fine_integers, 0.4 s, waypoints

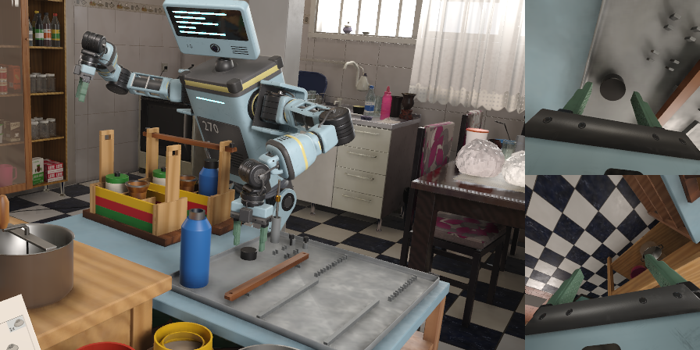R 491 -369 1136, 23 -8 -97, 33 94 0, 110. L 398 540 827, 0 -1 -100, -38 92 -1, 70. Base. Camera 1411 1678 1397, -66 -72 -23, -75 66 7
49053,-36864,113583,4859,28601,-544,11000,39841,53966,82667,6085,-30813,124,6966,0,0,0

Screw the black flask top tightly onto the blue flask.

49054,-36847,113564,4877,28607,-572,11000,39872,53952,80442,6032,-30851,128,6966,-40,-39,5
